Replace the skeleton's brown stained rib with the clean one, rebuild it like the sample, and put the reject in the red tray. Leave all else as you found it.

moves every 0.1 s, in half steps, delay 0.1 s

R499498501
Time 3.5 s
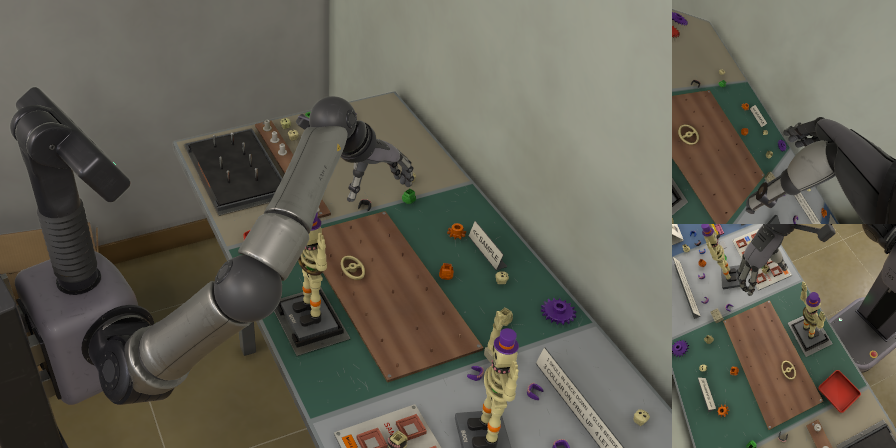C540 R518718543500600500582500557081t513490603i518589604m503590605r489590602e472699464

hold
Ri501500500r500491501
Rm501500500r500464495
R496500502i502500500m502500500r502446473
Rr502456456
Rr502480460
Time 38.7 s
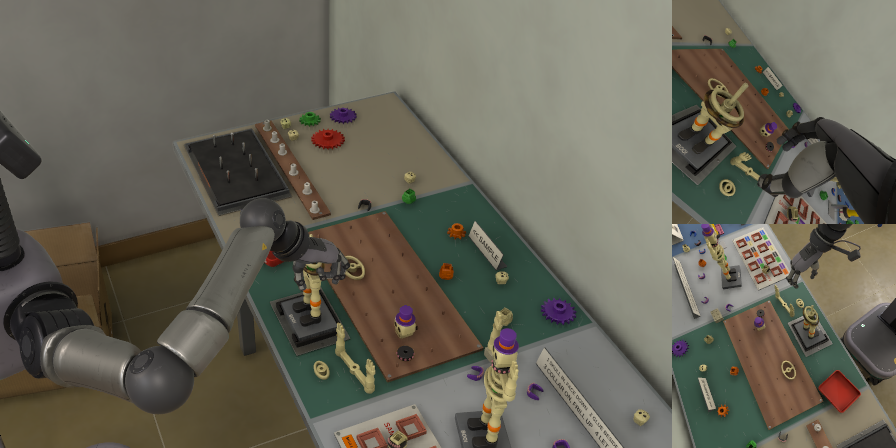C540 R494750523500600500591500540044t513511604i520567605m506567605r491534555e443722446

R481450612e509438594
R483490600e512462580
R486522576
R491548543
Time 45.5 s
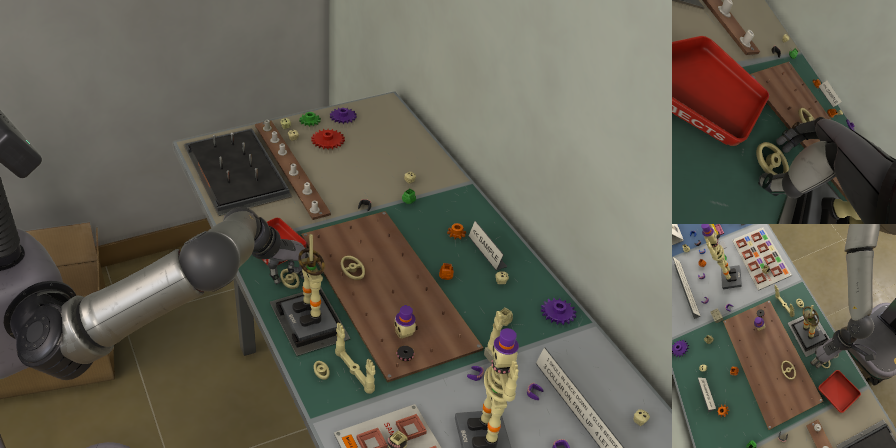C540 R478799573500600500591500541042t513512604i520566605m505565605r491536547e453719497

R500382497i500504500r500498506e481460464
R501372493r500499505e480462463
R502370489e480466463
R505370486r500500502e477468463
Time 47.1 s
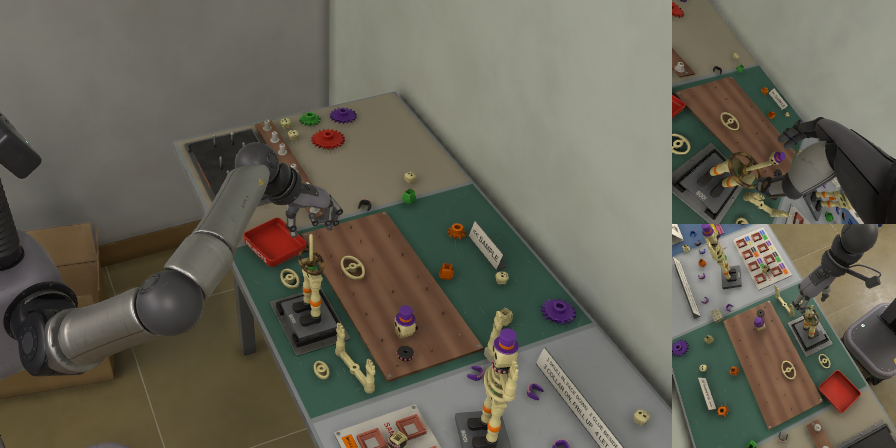C540 R491746546500600500591500541052t512507604i520572605m505571605r491534555e445709465

R497574500e517524493
R499568501
R499554501
R497534503
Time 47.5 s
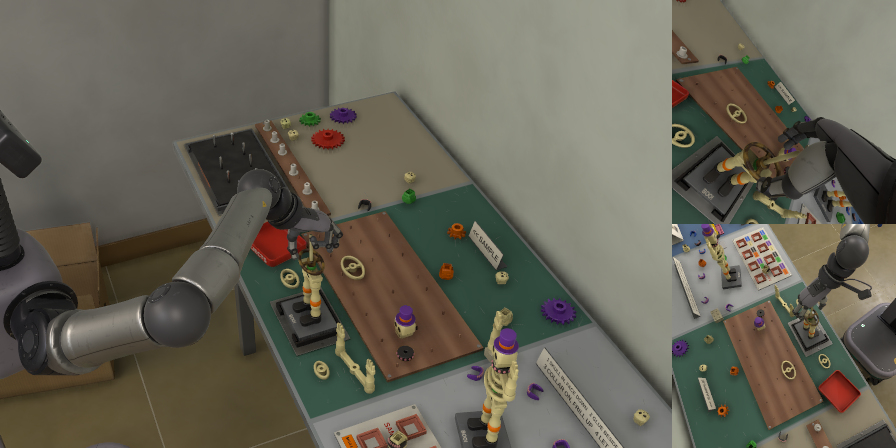C540 R491759546500600500591500540052t512507604i520572605m505571605r491534555e447713463

R497516500
R497506500
R497502500
hold
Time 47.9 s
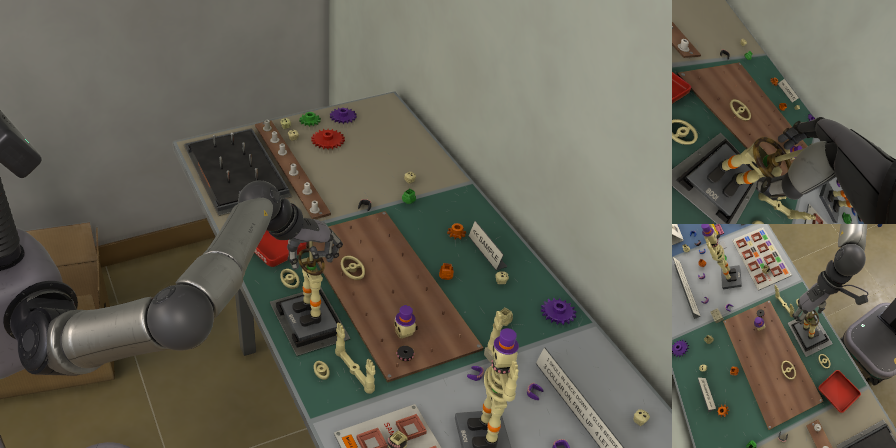C540 R491764546500600500591500541052t512507604i520572605m505571605r491534555e448714463

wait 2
R499498501t500506500i500491500m500492500
Ri500490500m500490500
Rt500506500i500495500m500495500
Rt500501500i500496500m500496500
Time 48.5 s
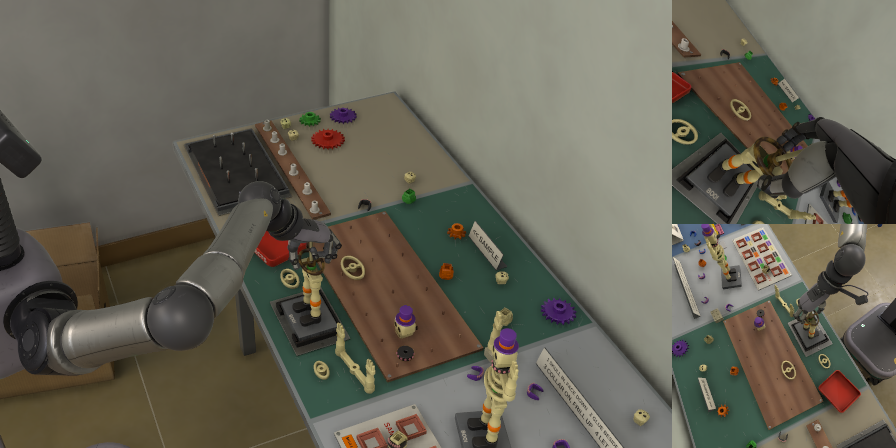C540 R491764546500600500591500541042t513511604i520565605m505565605r491534555e448714463

Rt500505500i500499500m500499500
Rt501511499i499496499m500496499r500500498
Rt501516498i499494499m500495499
Rr500500497
R499488501t501515498i500492499m500493498
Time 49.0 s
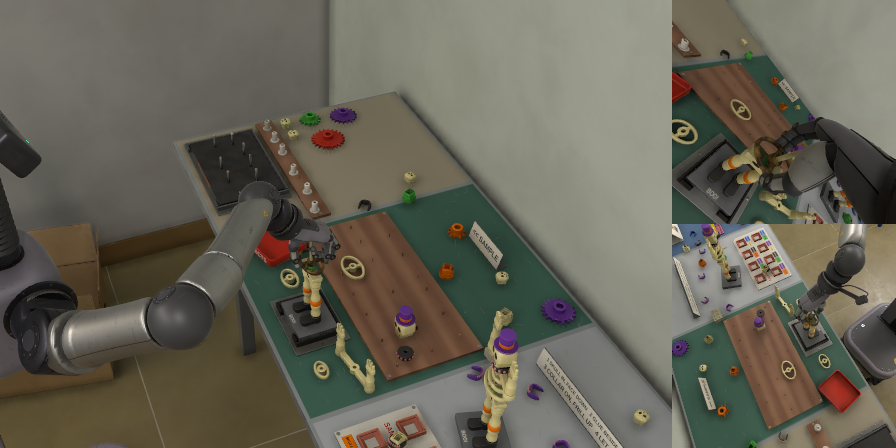C540 R491764546500600500591500541039t513513604i520564605m505564605r491534554e448714463

R499470501r500500498
R499448501r500500498
R499428501r500500498
R499416501
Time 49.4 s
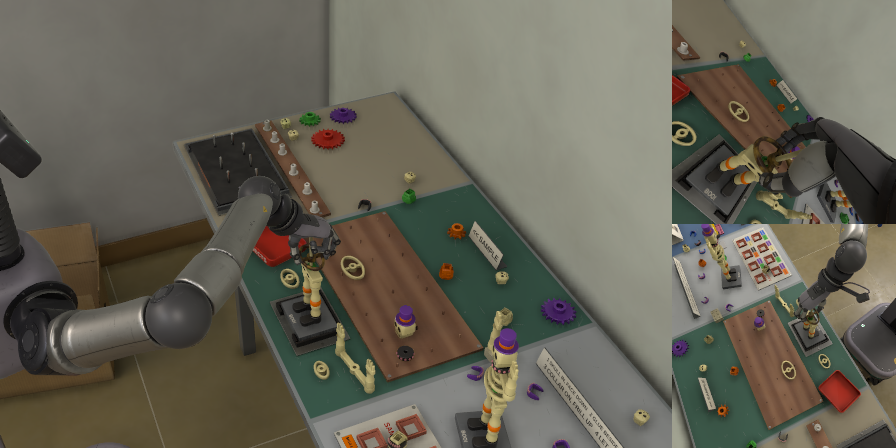C540 R491760546500600500591500541038t513513605i520563605m506563605r491534551e447713464

R499410501r500501498e488482508
R491416516500504500500
R478430545500510500500
R465452578499514499500i499493499r500501498
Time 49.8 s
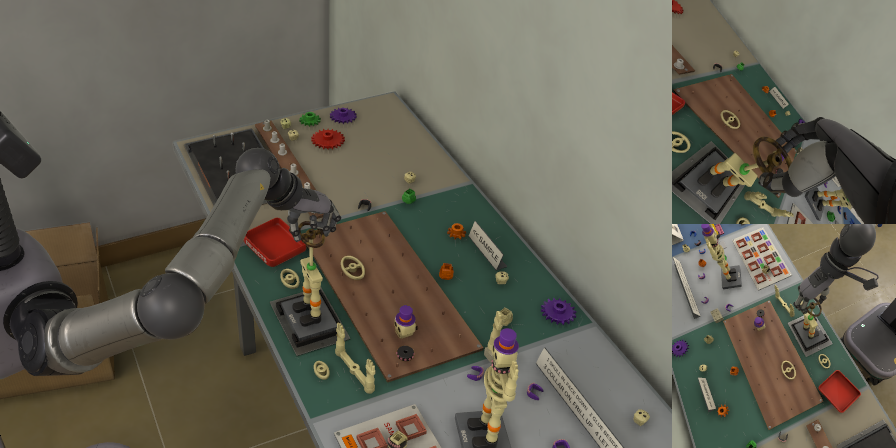C540 R491745546500600500592500540038t513513605i520563605m506563605r491534549e445709465

R452476605499518499500
R446500618500518500500e484470614
R443516624500520500500e484482620
R444532622500520500500e483494624
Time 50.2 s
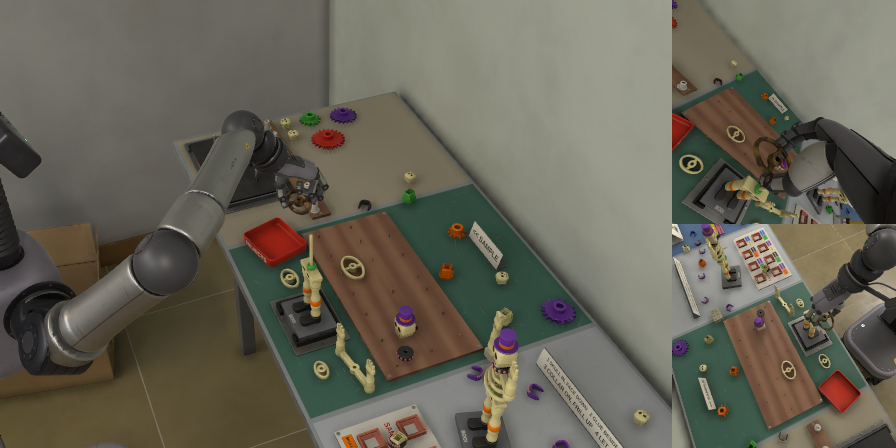C540 R484740562500600500595500531038t513513605i520563605m506563605r491535547e442702481

R446546621501522499500e477504624
R449564610501524499500e476516620
R453580600501524499500e478528615
R459598584500524500500
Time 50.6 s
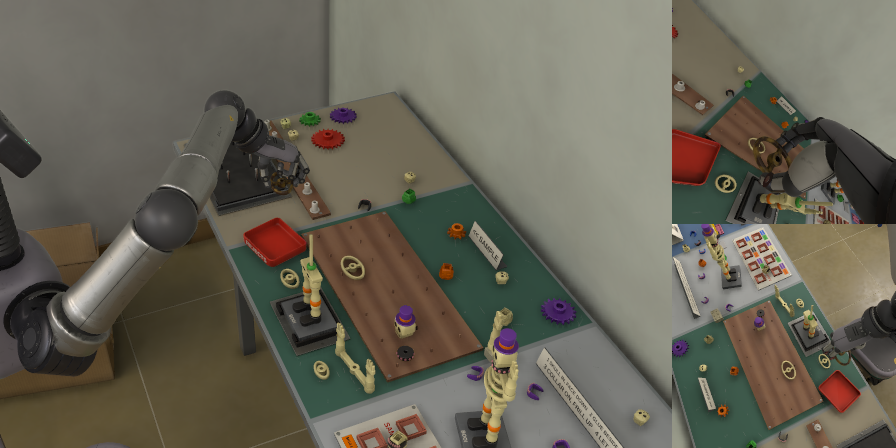C540 R475747583500600500598500518038t513513605i520563605m506563605r491535547e438702503

R467612570500524500500
R475620552501522499500
R481626536501522499500e498554565
R488618522501518499500
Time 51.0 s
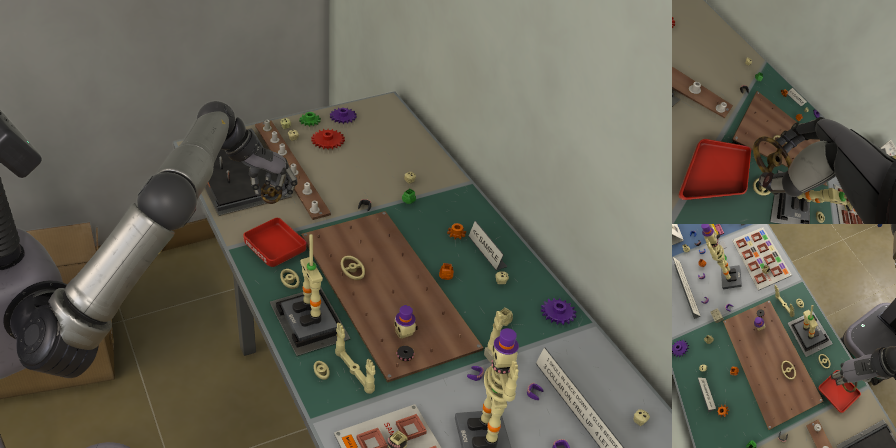C540 R469766596500600499600500504038t513513605i520563605m506563605r491535547e435709520

R492600512500514500500
R496570504500510500500
R497540500
R499518499
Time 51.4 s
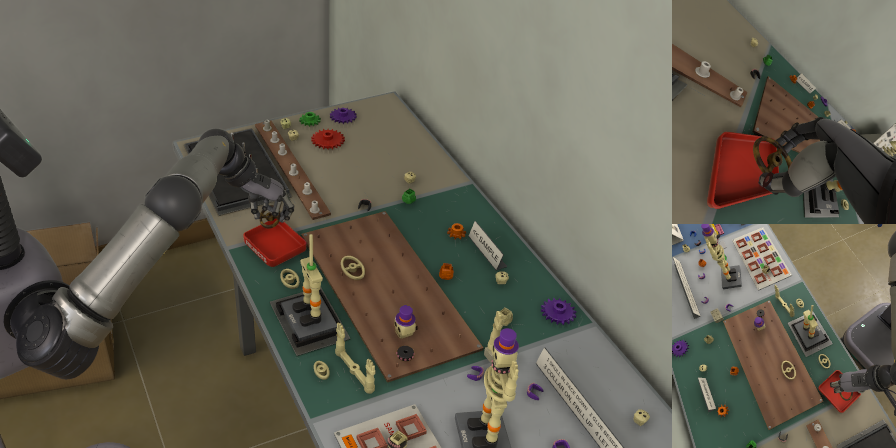C540 R467784599500600499600500494038t513513605i520563605m506563605r491535547e435717528

R499506499
hold
hold
hold
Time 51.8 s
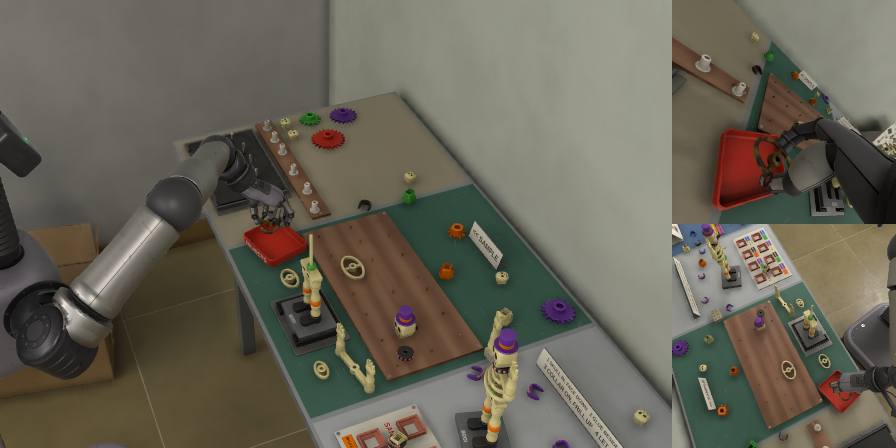C540 R467787599500600499600500493038t513513605i520563605m506563605r491535547e435718529

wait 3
R499498499
hold
hold
R499522499500498500500
R500546500
R500566500e510530507
R500568500500498500500
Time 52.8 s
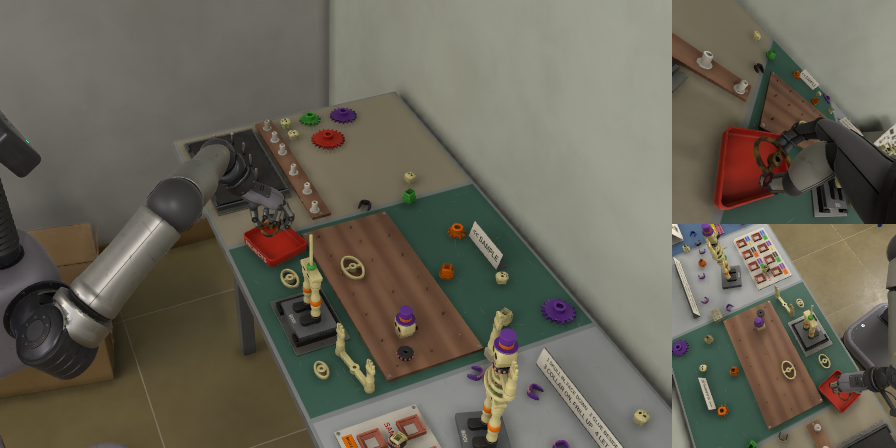C540 R467790599500600500600500494038t513513605i520563605m506563605r491535547e436719529

R499552499
R497530500
R497512500
hold
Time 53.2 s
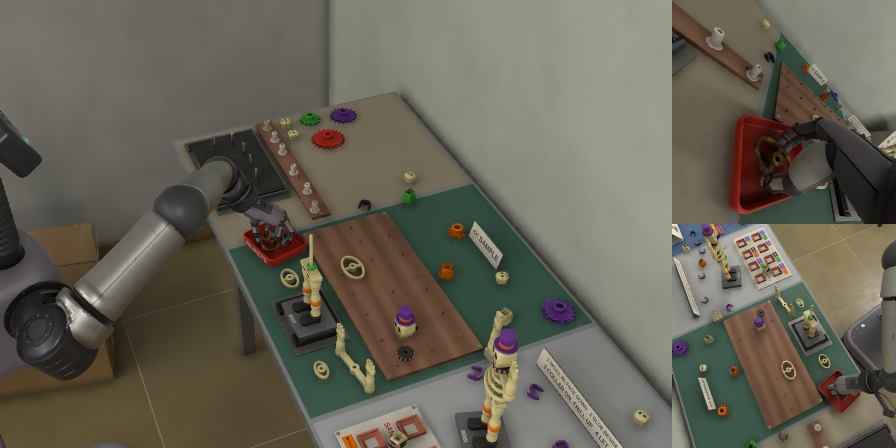C540 R467800599500600499600500495038t513513605i520563605m506563605r491535547e437724531

R499500499
hold
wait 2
Rt501508499i499496499m500497499
Rt500501500i500499500m500499500
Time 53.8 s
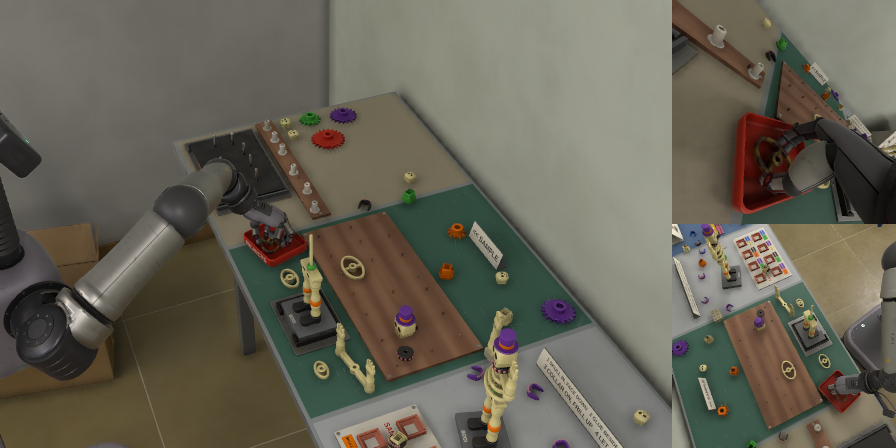C540 R467800599500600500600500495038t513513605i520563605m506563605r491535547e437724531

Rt500498500i500502500m500501500
Rt500497500i500503500m500503500
Rt500497500i500504500m500504500
Rt500497500i500504500m500504500
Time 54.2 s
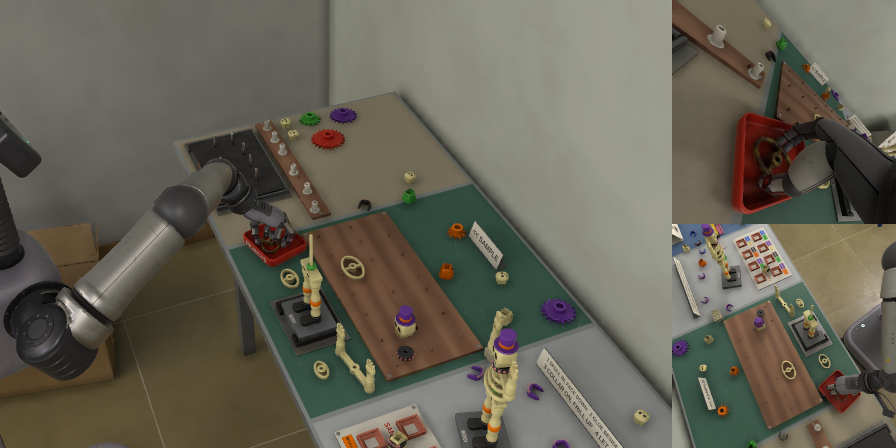C540 R467800599500600500600500495043t513510605i520566605m506566605r491535547e437724531

Rt500498500i500503500m500503500r500499503
Rt500499500i500502500r500499504
R500490500t500501500r500500506
R500474500r500499505
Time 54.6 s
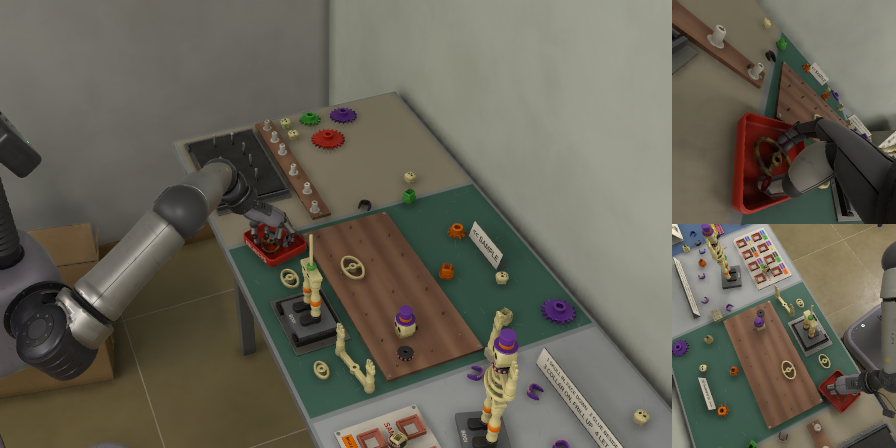C540 R467800599500600500600500495049t512508605i520569605m506569605r491534550e437724531

R500448500m499501500r500499504
R497420500
R512412492500498500500t500497500i500504500m500504500e501464472
R539420481500496500500r500500501e515472462
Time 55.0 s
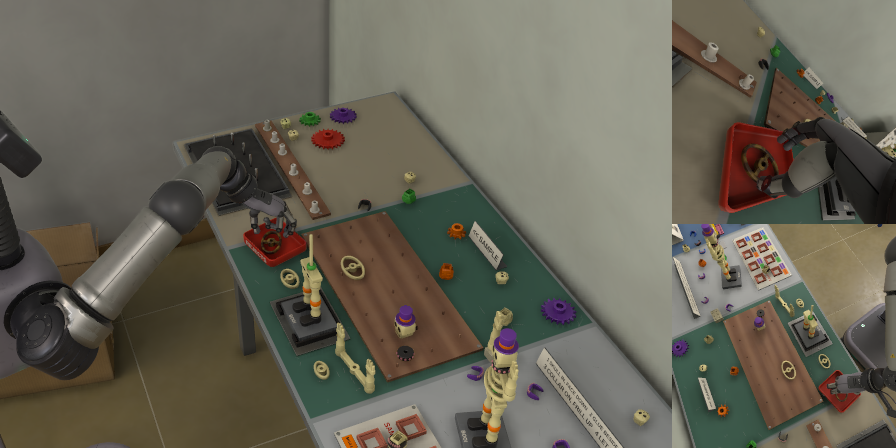C540 R467791599500600500600500495049t513509605i520570605m505570605r491533555e436721530

R573446466500494500500
R599472455500492500500
R615492447500492500500
R620504444500492500500
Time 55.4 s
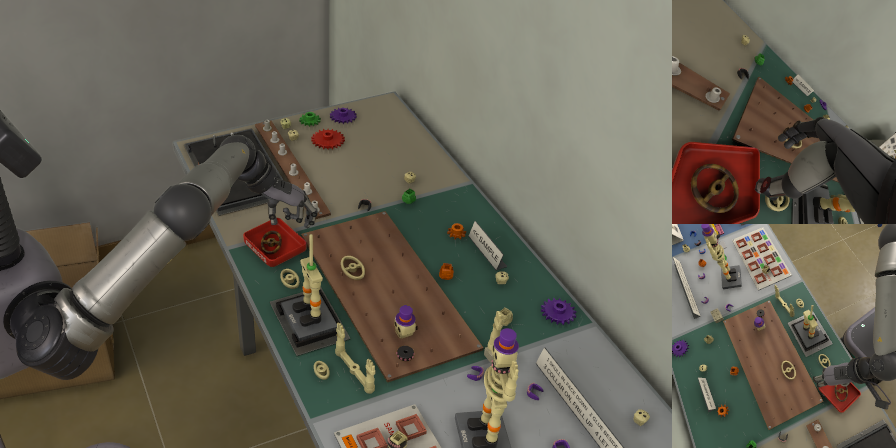C540 R480782593500600500600500499055t512506605i520573605m506573605r491533555e440717523

R623510444500492500500e547530456
R622518445501490499500e546538461
R606528450501490499500e541542467
R579536463501490499500
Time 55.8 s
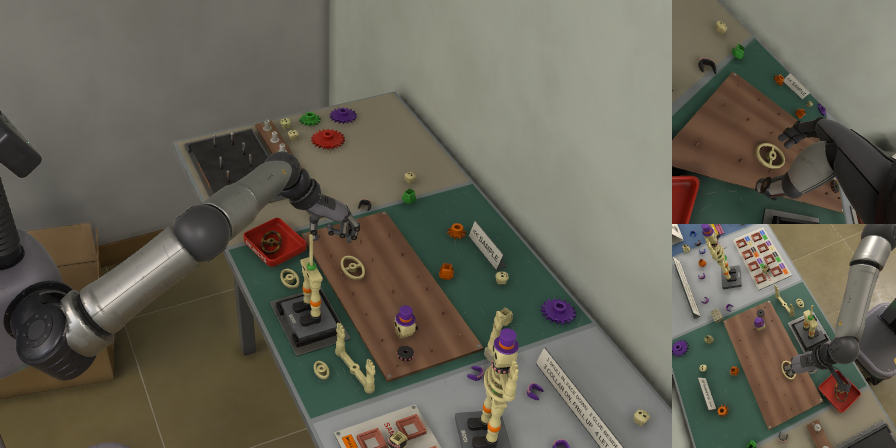C540 R502784584500600500600500504055t512506605i520573605m506573605r491533555e448721515

R547534478500492500500
R521524489
R505514497
hold
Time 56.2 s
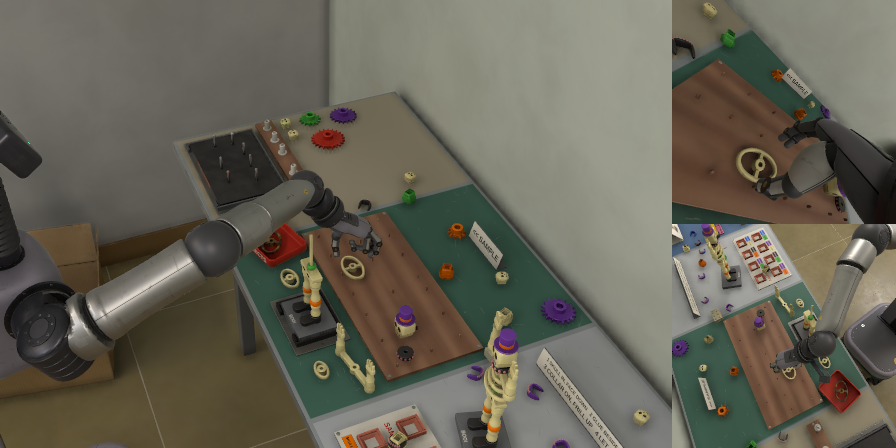C540 R510790580499600500600501508055t512506605i520573605m506573605r491533555e452727512

R497502500
hold
hold
hold
R497518500
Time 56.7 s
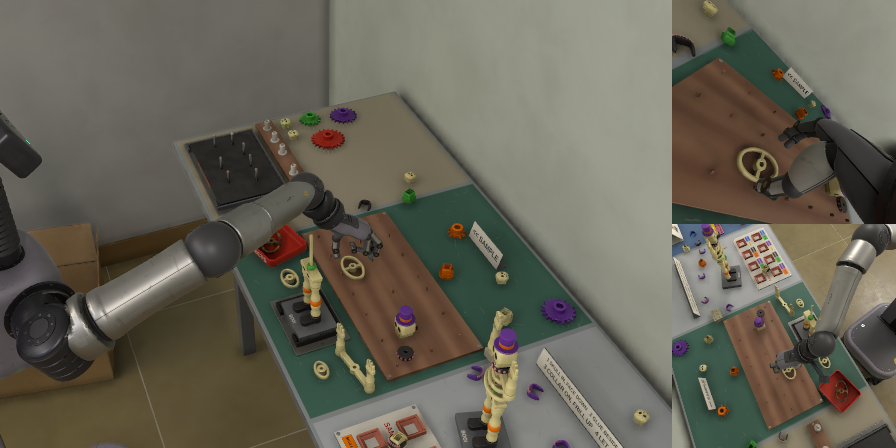C540 R511791579500600500600500508055t512506605i520573605m506573605r491533555e452727512

R497538500
R497548500500498500500
R497538500
R497522500
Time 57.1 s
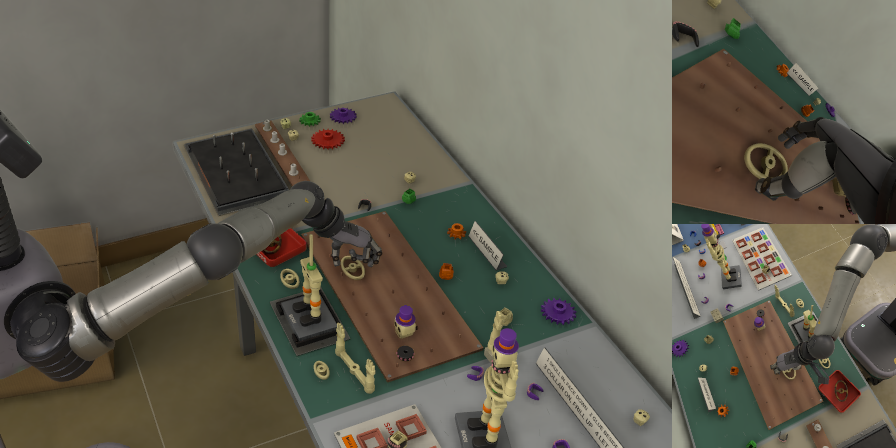C540 R510797580499600500600501509055t512506605i520573605m506573605r491533555e452729513

R497510500
hold
Rt500504500i500495500m500496500
Rt500512500i500488500m500488500
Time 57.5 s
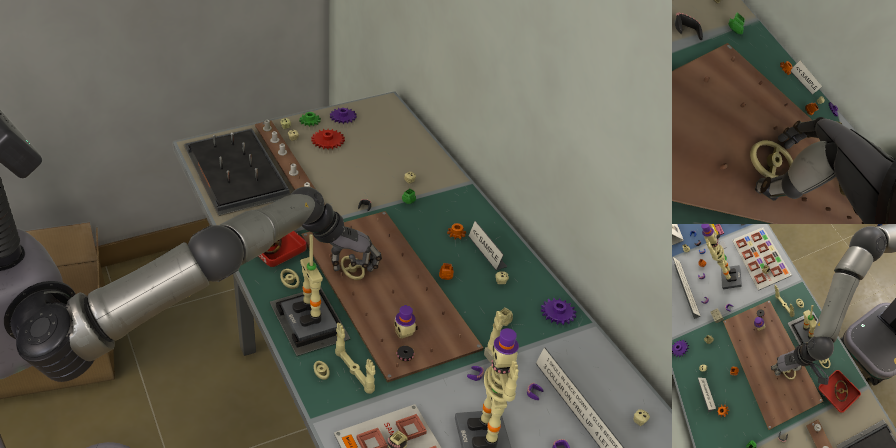C540 R510799580499600500600501509055t512506605i520573605m506573605r491533555e453731514

Rt500505500i500498500m500498500
Rt500501500i500498500m500498500
Rt500500499i500499500m500499500
Rt500506499i499494499m500495499r500500499
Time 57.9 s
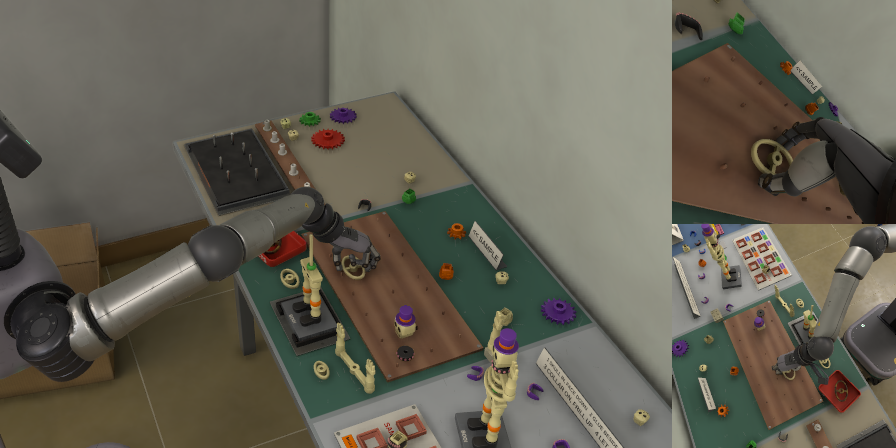C540 R510799580499600500600501509044t512511605i520567605m506568605r491533555e453731514

Rt501512498i499492499m500493499r500500497
Rt501514498i499493499m499492498
R499494499
R499476499t501515498i500493499m500492499r500500498
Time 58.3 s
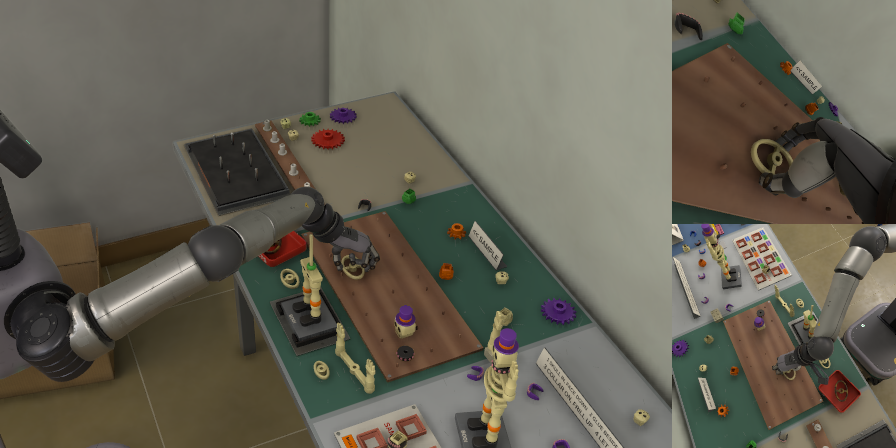C540 R510799580499600500600501509039t513513604i520564605m505566605r491534553e453731514

R497452500r500500498
R497418500r500500498e494468486
R497390500499498499500e491460484
R497372500t500514498i499493499r500500498e486458482
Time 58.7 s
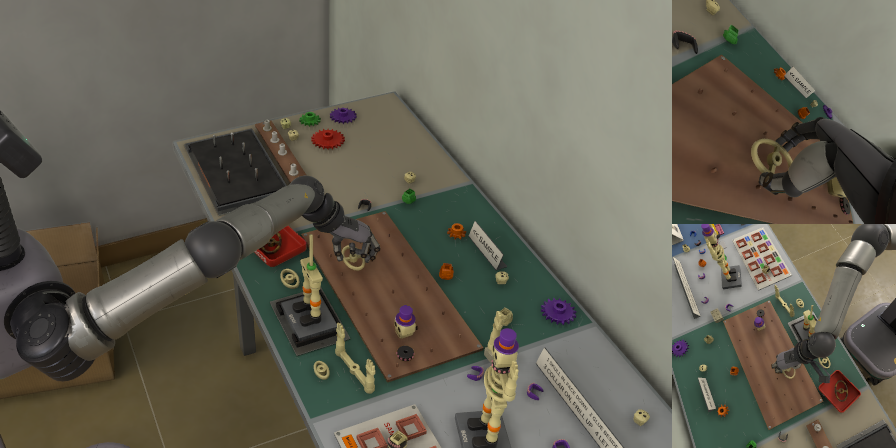C540 R510790579500600500600500509039t513513604i520564605m506565605r491534551e452727512

R497366500500496500500
R490364499500496500500
R483364498500496500500r500501498
R466368493500494500500
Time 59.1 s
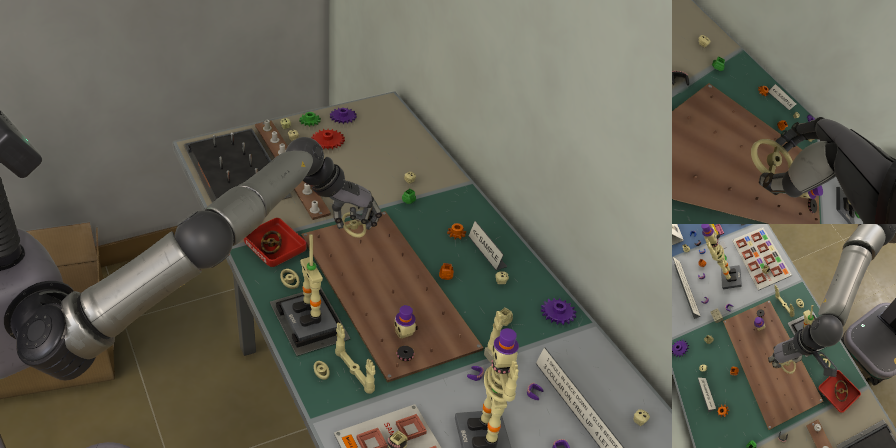C540 R510767579500600500599500511039t512513604i520563605m506565605r491534549e450720510

R449376492
R424392486500494500500e472442462
R406410483r500501499
R390436479500496500500
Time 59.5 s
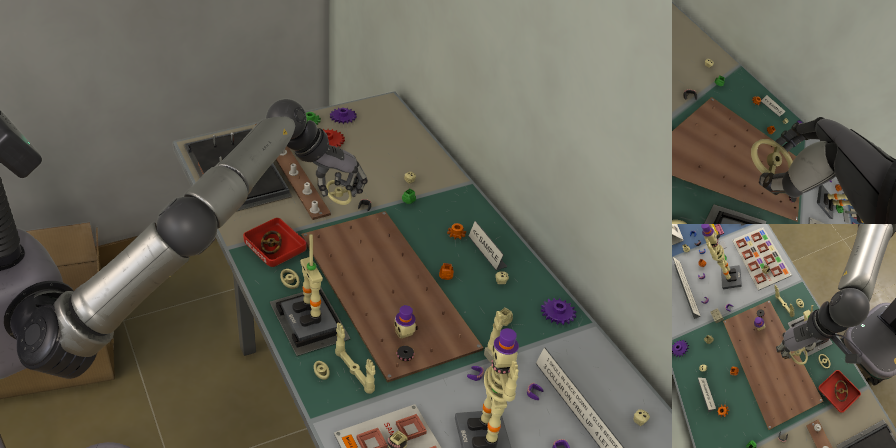C540 R501747578500600500599500514039t512513604i520563605m506565605r491535547e444710507

R385458478500496500500
R401480481
R427492486e484476467
R459498492499498501500
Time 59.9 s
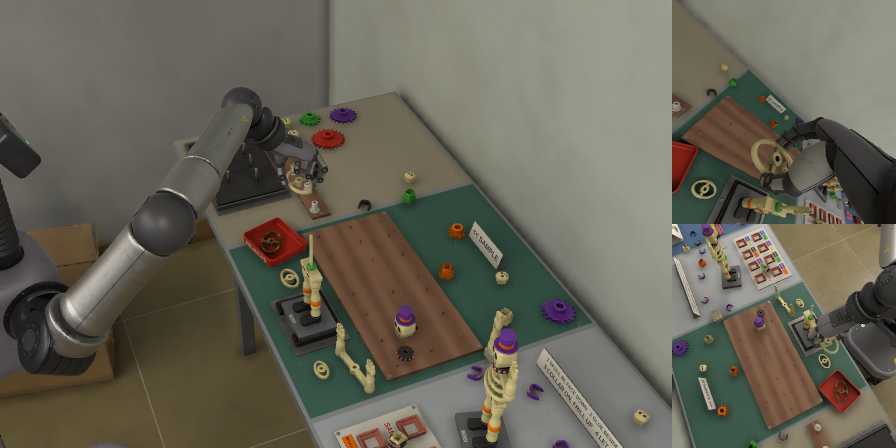C540 R483740574500600500599499516039t512513604i520563605m506565605r491535547e439701497

hold
hold
hold
hold
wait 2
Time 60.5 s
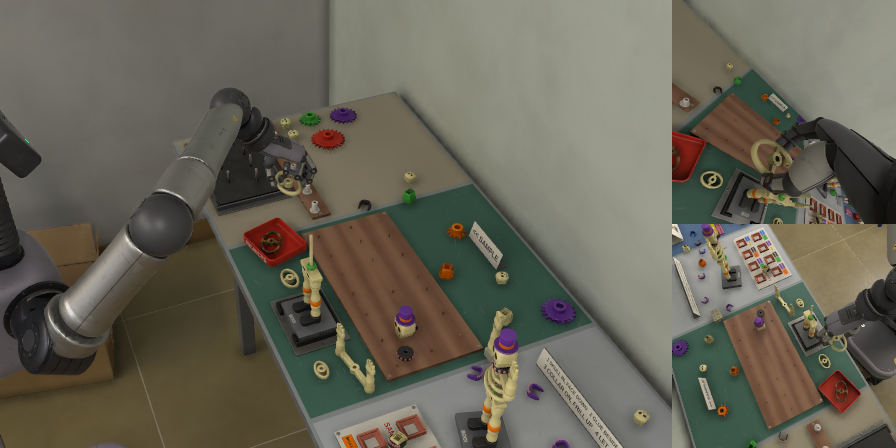C540 R479740573500600500598500517039t512513604i520563605m506565605r491535547e438699495

R497500503
hold
hold
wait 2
B499496500
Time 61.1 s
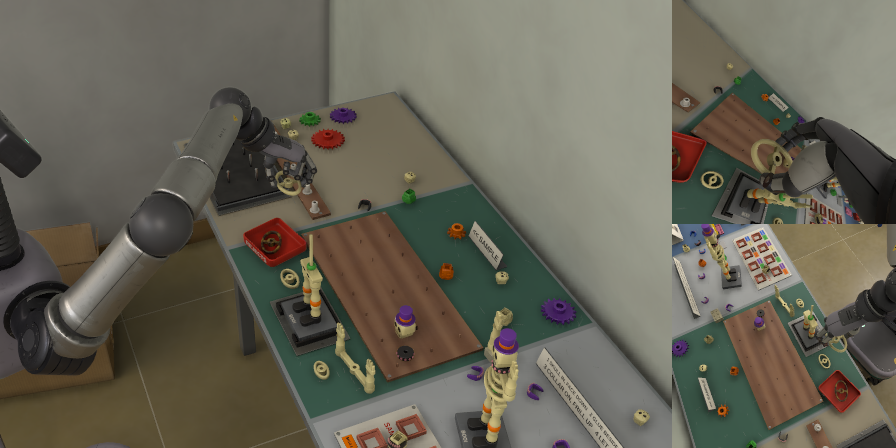C540 R479740574500600500598500517039t512513604i520563605m506565605r491535547e438699495

B497484500
B494468500
B492456500
B491450500
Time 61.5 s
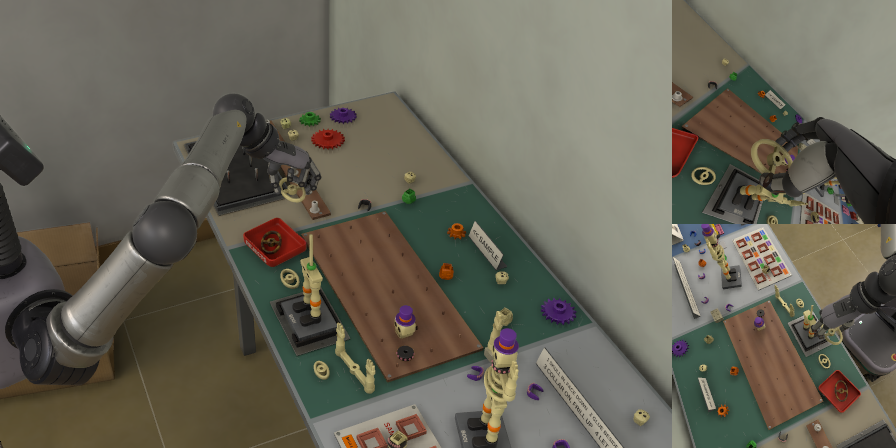C540 R483740566500600499598500517039t512513604i520563605m506565605r491535547e441699489

B491452500
B493460500
B495474500
hold
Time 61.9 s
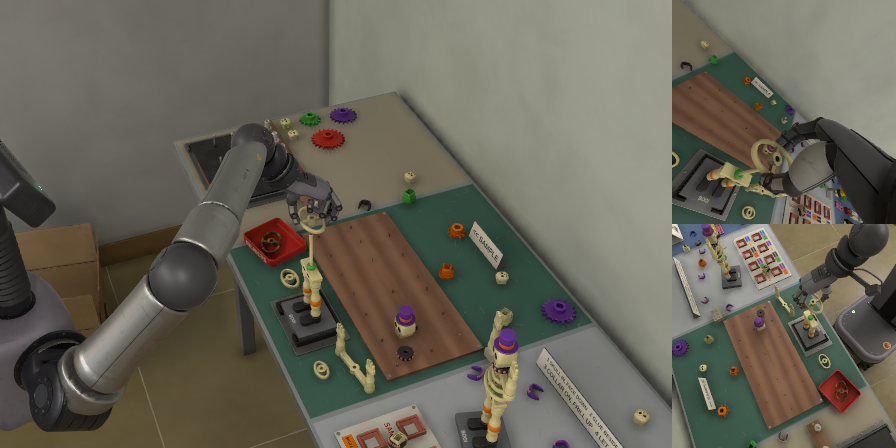C540 R492740546500600500598500517039t512513604i520563605m506565605r491535547e449699470

hold
hold
hold
hold
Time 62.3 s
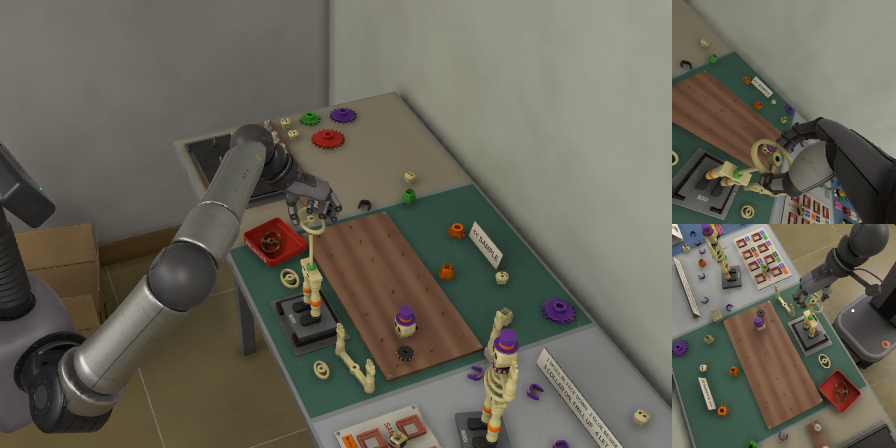C540 R491740547500600500598500517039t512513604i520563605m506565605r491535547e450699468

hold
hold
R497500503
R496510502
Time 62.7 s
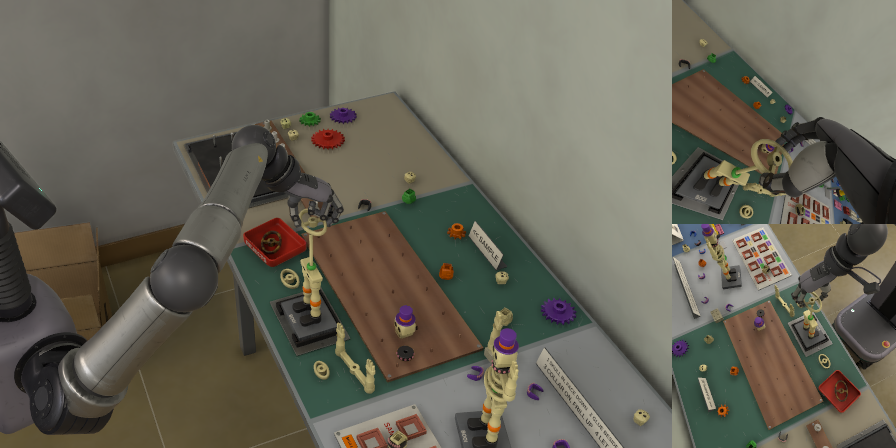C540 R491740546500600500598500517039t512513604i520563605m506565605r491535547e450699468

R493520502
R495522503
R495514503
R497508503
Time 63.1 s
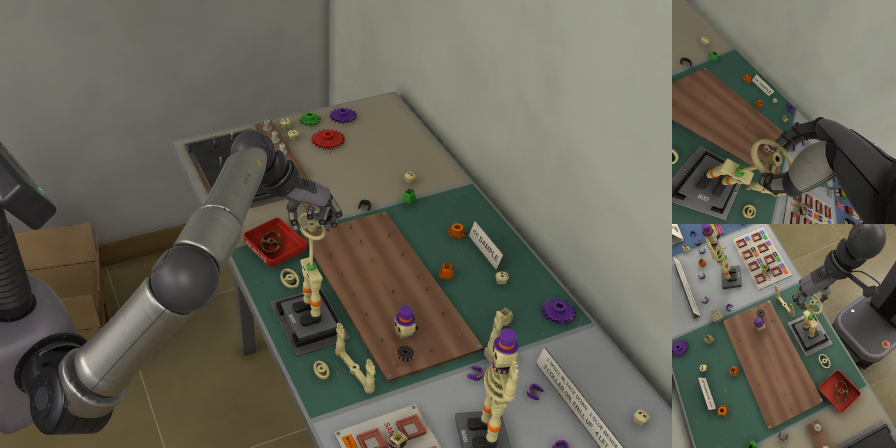C540 R491743546500600500598500517039t512513604i520563605m506565605r491535547e450700468

Rt502515498m499492498r500501500
hold
hold
R497502497500504497500
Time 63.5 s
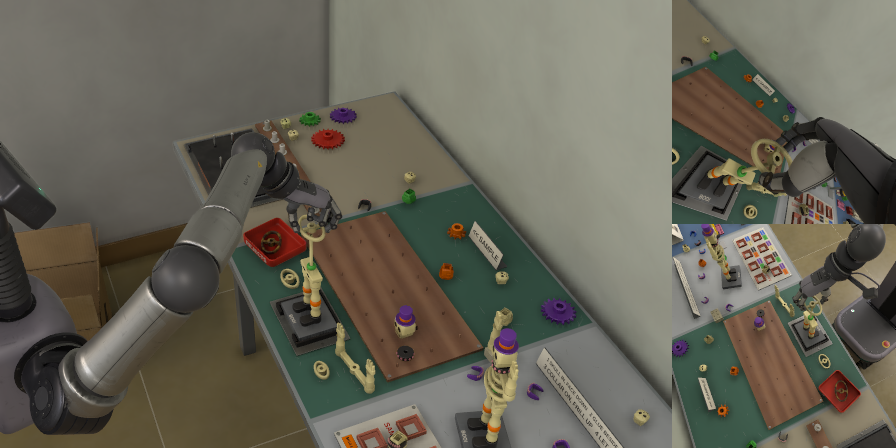C540 R491744547500600500598500517039t513513604i520563605m505565605r491536547e451700468

R497506495498508496500
R497510495
R497516497499504499500t500515498
R497528500
